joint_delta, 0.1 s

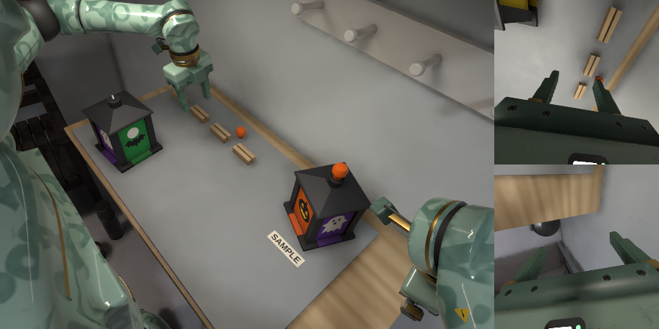R joints 94 68 -70 118 -144 113 -89, 506 -342 244, 43 -10 -90, 89 19 41, 110. L joints 104 56 -94 101 -120 100 108, 520 291 165, 10 -6 -99, 99 8 10, 60. Torso joints 299. Base. Camera 162 -286 695, 46 47 -76, 76 -65 6

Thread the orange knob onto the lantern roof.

R498500500500500498501500 L478441500426495495654500 T501 B500500500
